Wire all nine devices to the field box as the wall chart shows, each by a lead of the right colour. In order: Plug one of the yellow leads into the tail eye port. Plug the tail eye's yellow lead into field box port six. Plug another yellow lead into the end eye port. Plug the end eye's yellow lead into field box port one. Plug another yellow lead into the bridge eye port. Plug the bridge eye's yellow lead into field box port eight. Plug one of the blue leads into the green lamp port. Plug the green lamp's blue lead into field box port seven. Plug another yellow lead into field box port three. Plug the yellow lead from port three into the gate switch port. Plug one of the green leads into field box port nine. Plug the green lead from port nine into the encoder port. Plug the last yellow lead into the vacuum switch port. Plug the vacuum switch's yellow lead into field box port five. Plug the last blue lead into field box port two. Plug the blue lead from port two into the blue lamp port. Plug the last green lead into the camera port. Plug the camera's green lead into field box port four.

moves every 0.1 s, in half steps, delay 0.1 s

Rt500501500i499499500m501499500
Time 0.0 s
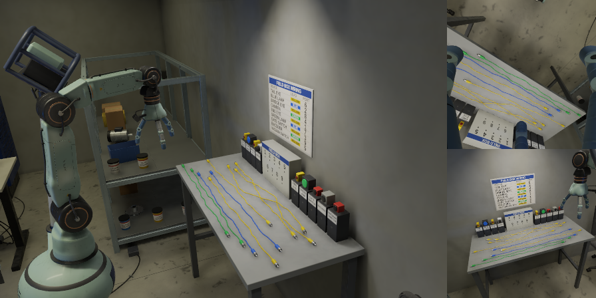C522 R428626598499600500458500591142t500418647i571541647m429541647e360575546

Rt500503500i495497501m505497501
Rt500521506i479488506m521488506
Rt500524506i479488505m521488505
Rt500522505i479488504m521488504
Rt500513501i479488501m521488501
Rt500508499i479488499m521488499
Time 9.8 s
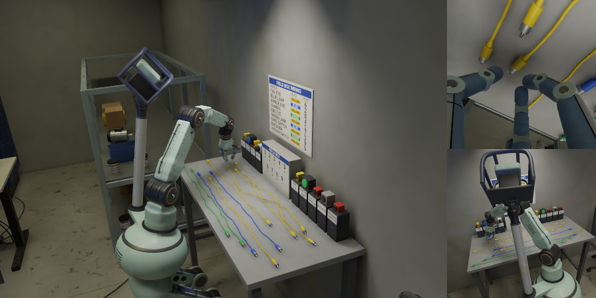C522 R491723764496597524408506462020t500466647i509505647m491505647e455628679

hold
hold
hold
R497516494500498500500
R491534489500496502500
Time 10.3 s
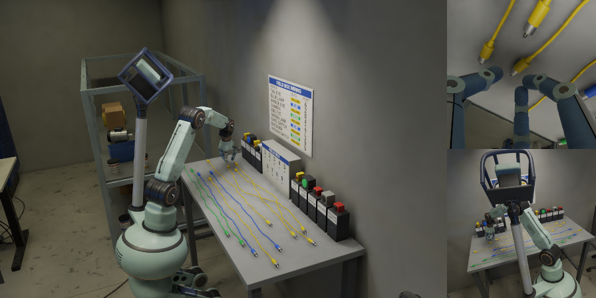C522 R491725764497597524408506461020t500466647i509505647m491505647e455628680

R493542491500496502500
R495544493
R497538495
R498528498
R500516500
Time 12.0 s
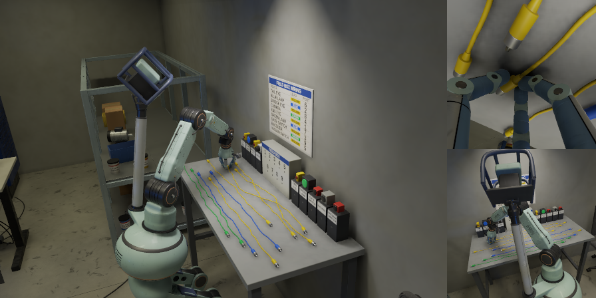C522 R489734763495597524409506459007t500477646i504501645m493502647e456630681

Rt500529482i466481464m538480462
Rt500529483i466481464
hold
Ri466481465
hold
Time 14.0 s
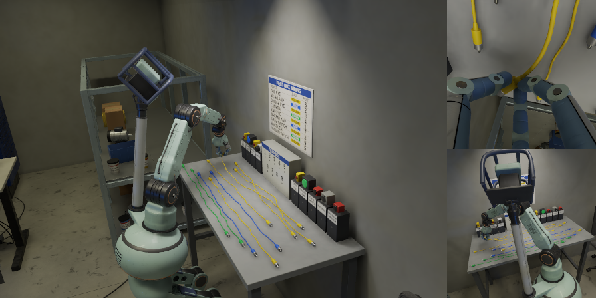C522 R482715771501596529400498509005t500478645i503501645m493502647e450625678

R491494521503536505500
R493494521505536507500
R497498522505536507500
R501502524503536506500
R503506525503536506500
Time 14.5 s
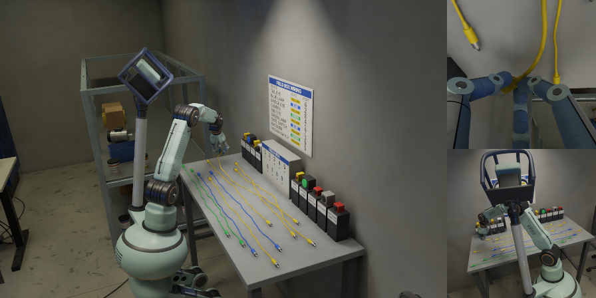C522 R481715777506595531410492542005t500478645i503501645m493502647e448626681

R505510525503536506500
R509512523503534505500
R513514524503534505500
R513516524505536507500
R515516522505536507500
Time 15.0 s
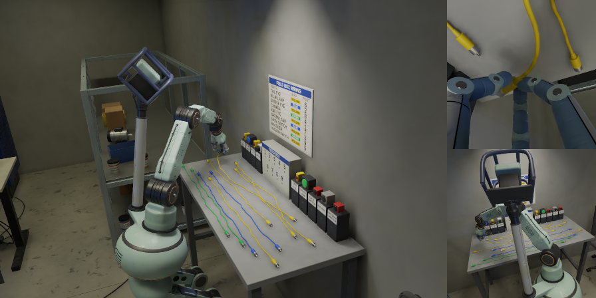C522 R484718784511594531429486569005t500478645i503501645m493502647e449631687

R519516523503534505500
R531522526501526504500
R544526530502518502500
R549526525502508500500
R544520518t500521490i472485476m531484474
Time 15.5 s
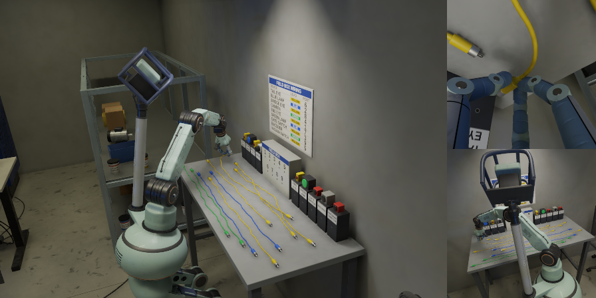C522 R493724791515594530446482582005t500478645i503501645m493502647e453640695

R525510509t500520491i474486478m529485476
hold
R500500500t500520490
hold
hold
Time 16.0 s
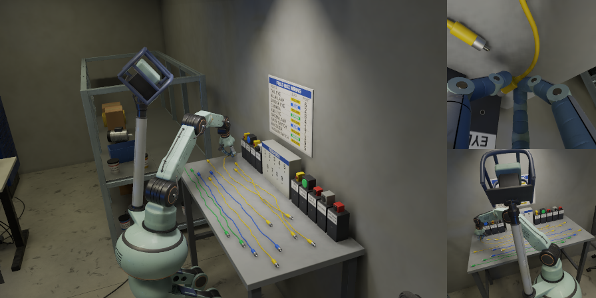C522 R497725792515594530446482582005t500478645i503501645m493502647e455642696

hold
hold
R512494504
R521488509500500498500
R527486512
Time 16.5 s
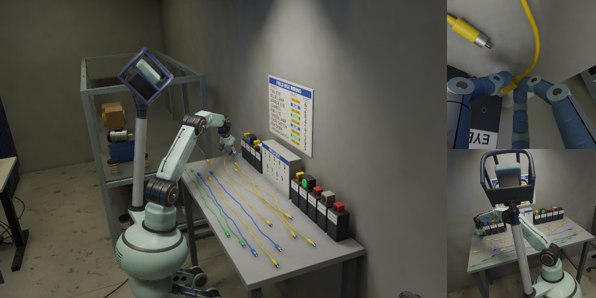C522 R499724793515594530446482582005t500478645i503501645m493502647e455643697

R527484512500500498500
R525488509
R519496507
R512498504
hold
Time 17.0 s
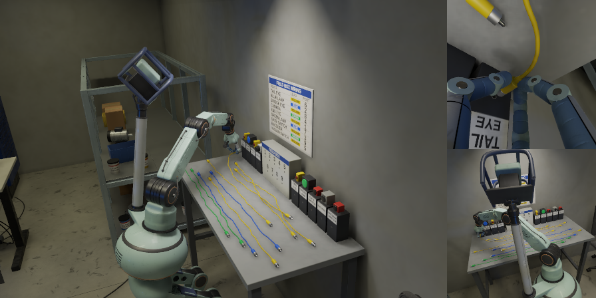C522 R505722795516594531445483582005t500478645i503501645m493502647e458647699

hold
hold
hold
R504500503
R506500503
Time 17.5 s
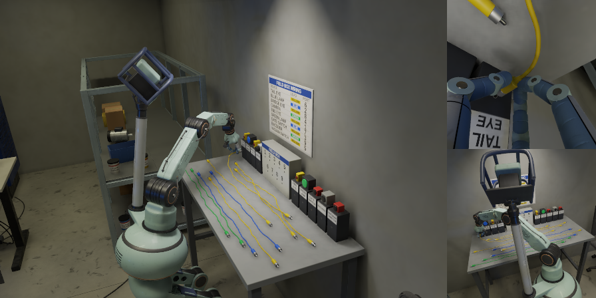C522 R505722796516594531445483582005t500478645i503501645m493502647e458648699

R510500503
R512500504
R512500504
R513500506t500521489i472485475m531484474
R517500506t500524487i469483471m534482469
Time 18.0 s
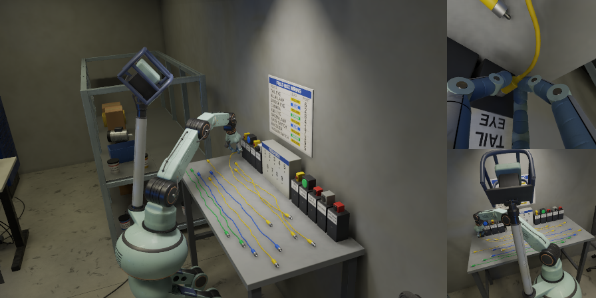C522 R507722796516594530445483582005t500478645i504501645m494502646e459650700

R519500507t500527484i466482466m536481464
R518498504t500528483i465481463m537480462
Ri465481464
hold
hold
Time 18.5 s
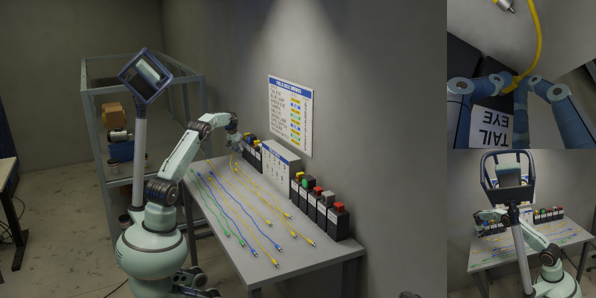C522 R509722797516594530446483582004t500479645i504501646m495502646e460652701

R510502503
hold
R506502501
R500502500
R498502498
R498500498
hold
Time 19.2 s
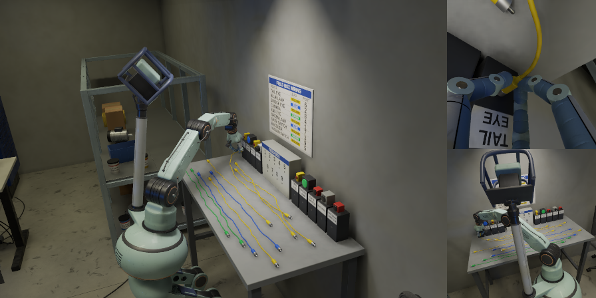C522 R508722797516594531446483582004t500479645i504501645m494502647e459651701

hold
Rt500496498i492497494m509496493
Rt500483499i505504501m497503500
hold
R500500500t500483500
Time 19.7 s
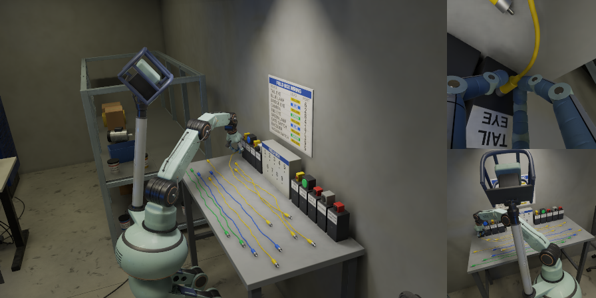C522 R508722797516594531445483582017t500466644i507503646m492504646e459651700

Rt500497502
Rt500504502
Rt500506502
Rt500504501
hold
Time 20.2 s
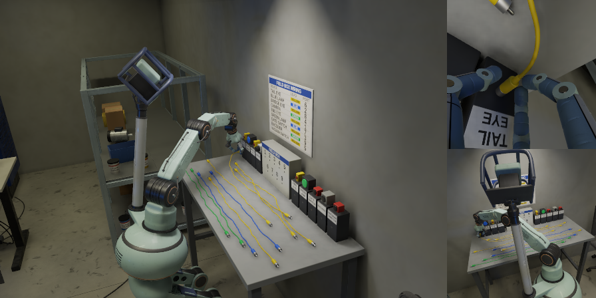C522 R508722797516594531445483582020t500465646i509504646m491505647e459651701

hold
hold
hold
R497482494
R490464483
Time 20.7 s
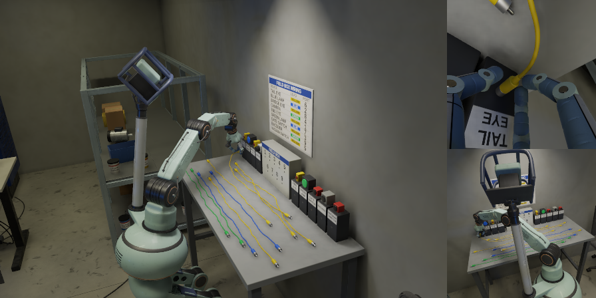C522 R508720796516594531445483582020t500466646i509504646m491505647e459650700

R475460462500508500500
R463466443498514502500
R460470424496520501500
R468476411494522501500
R491486402494524503500
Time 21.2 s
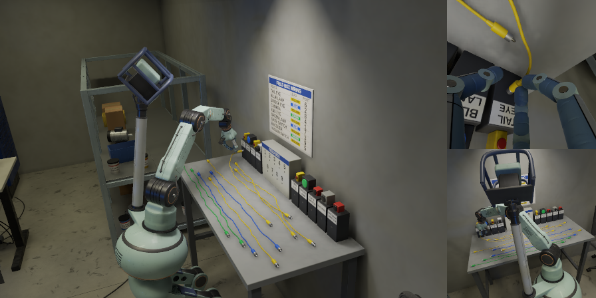C522 R500711779520594527457484589020t500466646i509505646m491505647e452631686

R516496401495524503500
R534500400494524503500
R538500402494522503500
R540502402494522503500
R540502402494522501500
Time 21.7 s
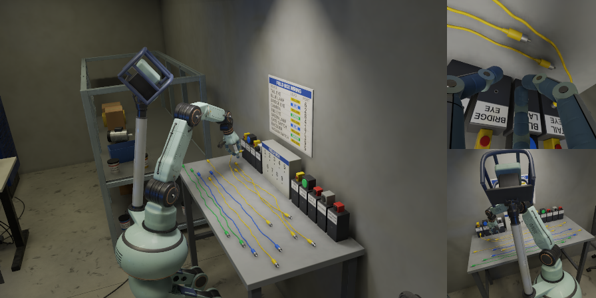C522 R507711752522596518478487597020t500466646i509505646m491505647e451621670

R540502402494522501500
R539502404496522501500
R541502405495524503500
R542502403494524503500
R539502404494522501500
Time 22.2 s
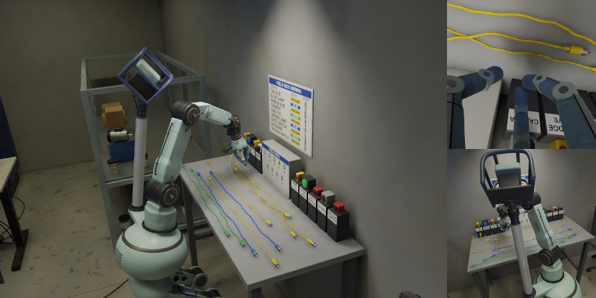C522 R518712725523597510499490600020t500466646i509505646m491505647e450616659

R539502404494522501500
R540502402494522501500
R540502402496522501500
R540504402496522501500
R539502404494522501500
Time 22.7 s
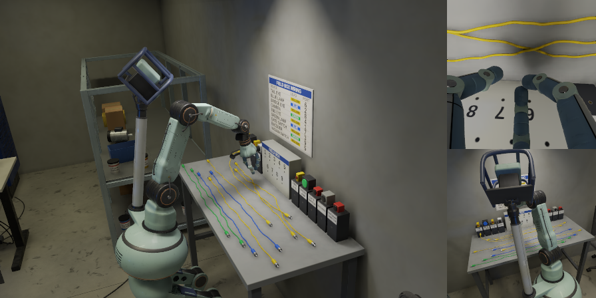C522 R529712698523597502519494598020t500466646i509505646m491505647e450614652

R539502404494522501500
R539502404494522501500
R540502402494522501500
R540502402494522501500
R540502402494522501500
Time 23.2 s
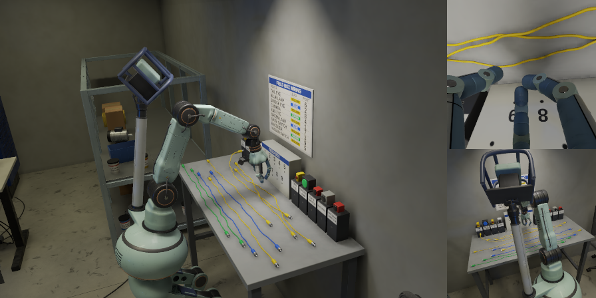C522 R539713672521598493539498592020t500466646i509505646m491505647e453615648

R539502404496522501500
R541504405496522501500
R539506404494522501500
R540510402494524501500
R539518404494524501500
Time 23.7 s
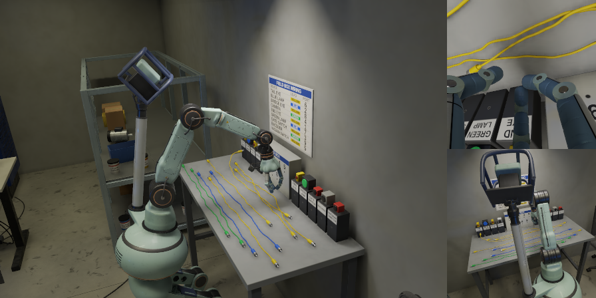C522 R550714645516598486558502582020t500466646i509505646m491505647e461618644

R538528410494522501500
R535534418494520499500
R527530437496516499500
R516524458498510500500
R507512479498506500500
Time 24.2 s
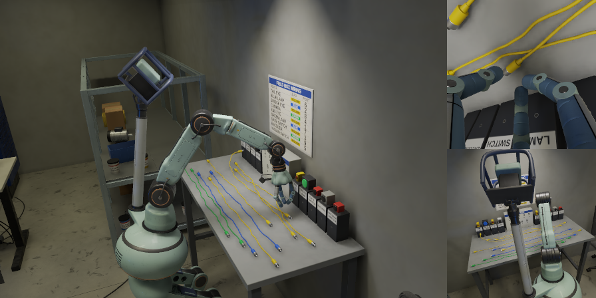C522 R558722625512597480570506571020t500466646i509505646m491505647e471624640

R503504494
hold
hold
R505514505
R509528507500498500500
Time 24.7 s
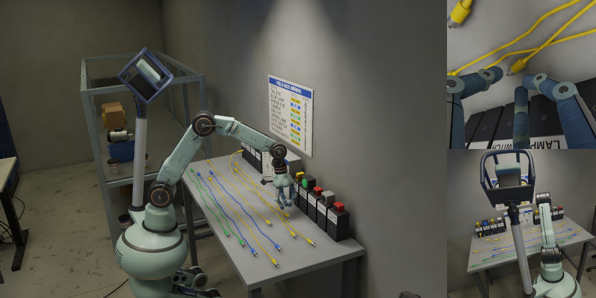C522 R558723625512597479571506570020t500466646i509505646m491505647e473624640

R511534508
R509534505498498498500
R506532503
R502528500
R504518501
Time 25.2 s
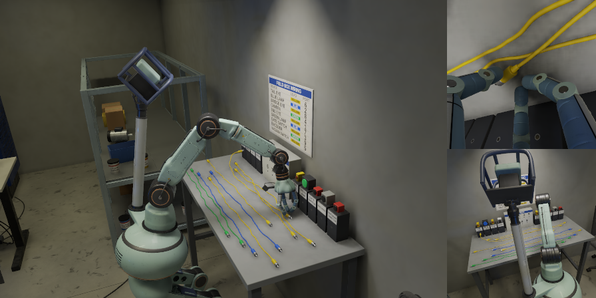C522 R560732626513597479570506571020t500466646i509505646m491505647e477628641

R506508503
R509504507
R509506507
R506510503
R500512500i501503502
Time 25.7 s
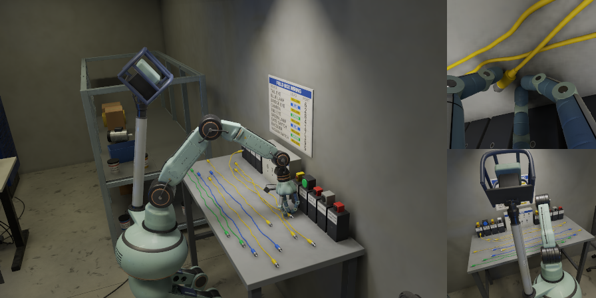C522 R562734627513597479570506571018t500466646i507503645m491505647e479629641

R498512498i504505504
R498514498i507508505
Ri509509506m502500500
Ri512511506
Ri514512507m503500500
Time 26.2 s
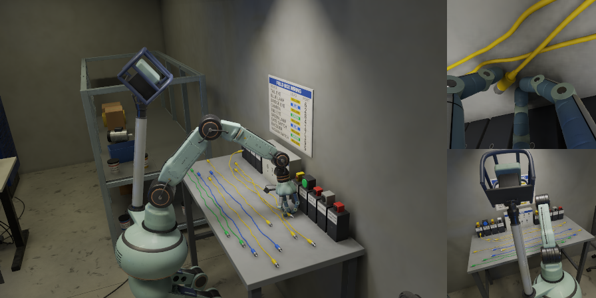C522 R562734627514597479570506571018t500466646i506503645m491505647e479629641

Ri515513507m504500500
Ri516513508m504499500
R500514500
R498506502502496502500
R496496501502490502500
R496496501500488502500i502500501m499499499
R496502501500488502500i501496500
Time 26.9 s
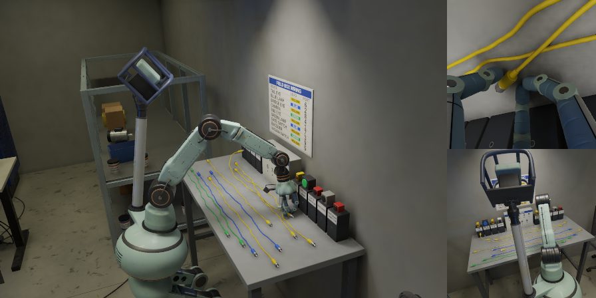C522 R562733627514597480567506574021t500466646i510509648m494505647e477628641

R496504501500488500500i498491498
R496502499500488500500i499491497
R498504500500492500500i499494497
R500508500i499501500
R500512500i500505501
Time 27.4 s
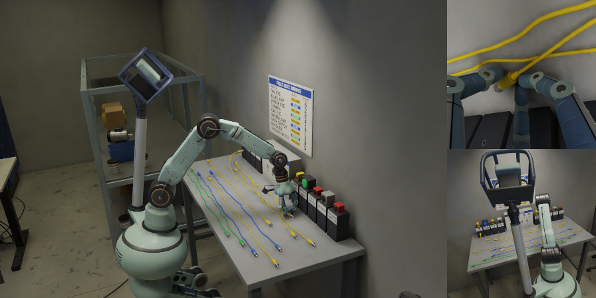C522 R561734627516597481560506580018t500466646i508498644m492505647e477628641

R500514500i501507502m499501500
Ri503512504
Rt500500501i506516506m498502502
Rt500500501i508518506m498503502
Rt500501501i510519507m498503503
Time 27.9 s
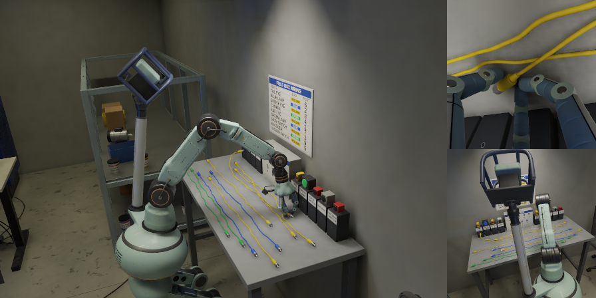C522 R561734627516597481560506580016t500467646i505504644m492505646e477628641

Rt500505500i500498502m504498500
Rt500505500
Rt500506500m505497500
Rt500505500i500497502
Rt500506500
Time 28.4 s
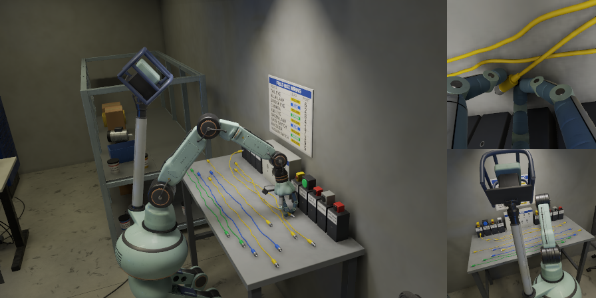C522 R561734628516597481560506580011t500472647i504503645m492502647e477628641

Rt500506500
Rt500512495i488492491m518493489
Rt500523488i475484478m531485475
Rt500531480i467479463m540480459
Rt500529482i467480464m539480461
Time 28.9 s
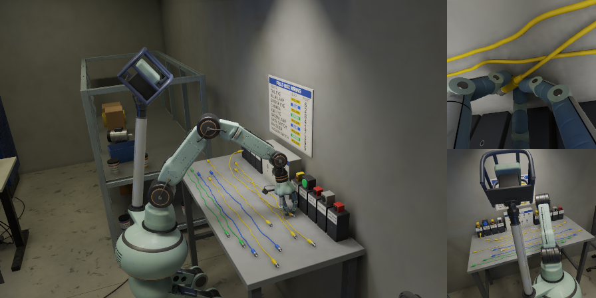C522 R561734628517597481560505580006t500478646i503503645m493502647e477628641

Rt500529482i467480464m539480461
Rt500529483
hold
R496508497
R496488497
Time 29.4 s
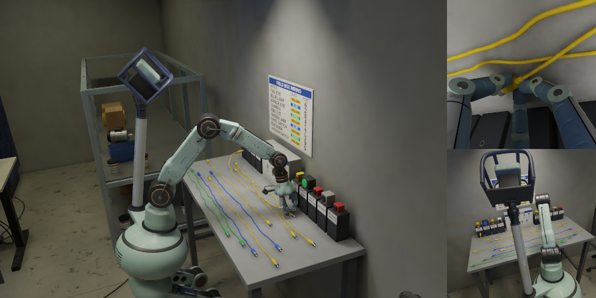C522 R561734628517597481560505580005t500479645i502503645m493501647e477628641

R498464500500500502500
R495444507500498500500t500525486i470481470m537482466
R483444520500492500500t500520490i475484478m531485475
R464456540500480502500
R446470557500470502500
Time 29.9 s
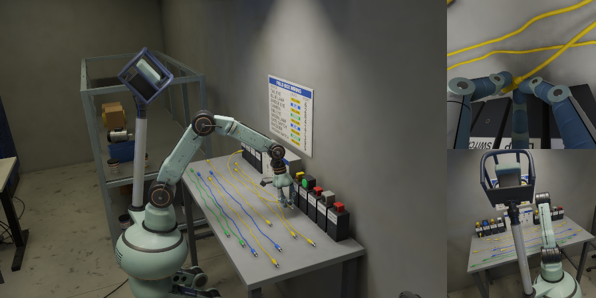C522 R557722632517597482553506584006t500479645i502503645m492502647e469622642

R435478566500466500500t500521489i474484476m532484473
R428482571500462500500
R426482573500462502500t500524487i471482472m535482469
R427482573500462502500t500527485i468480468m538481464
R429484573500464502500t500529483i467479465m540480461
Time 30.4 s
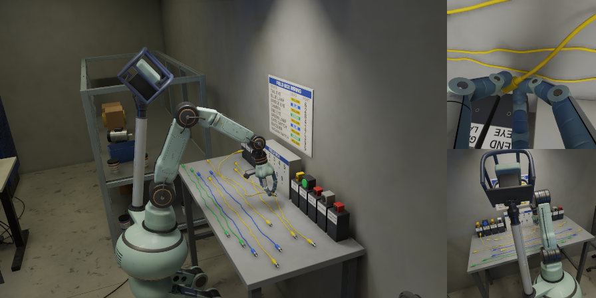C522 R538717651522597488522507597005t500479645i502502645m492501647e450613644

R431484575502462502500
R437488578502462502500
R447494580502462502500i467480465
R460502585500462502500
R471506591502462500500
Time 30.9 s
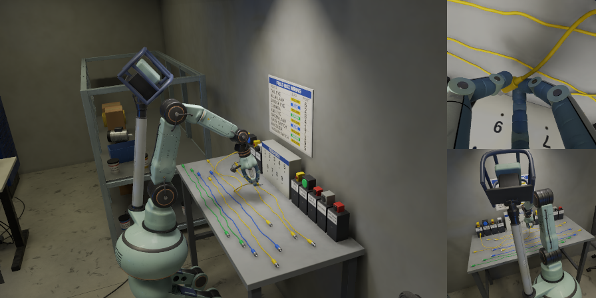C522 R523714673525597496486507599005t500479645i502502645m492501647e439610644

R481512596502462500500
R487516597502462502500
R494520600502462502500
R505524598502466500500
R525528584502472500500
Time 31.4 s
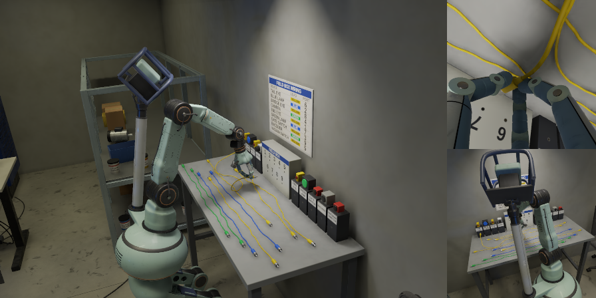C522 R520719700524597505453507588005t500479645i502502645m492501647e447613651

R541528566502480500500
R549524541
R543518522
R523510509
R506502501t500526486i470481470m537482466
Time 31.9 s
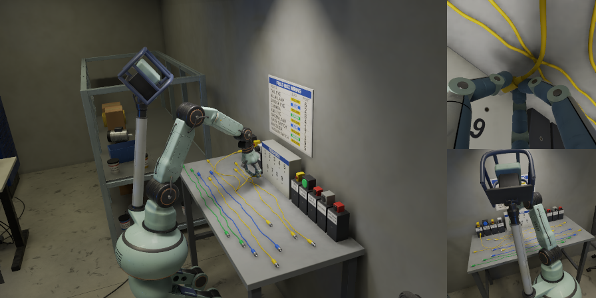C522 R530724710522597508446506584005t500479645i502502645m492501647e457619659

Rt500520490i476484478m532485474
hold
hold
R507490505500492498500
R515482510501486496500
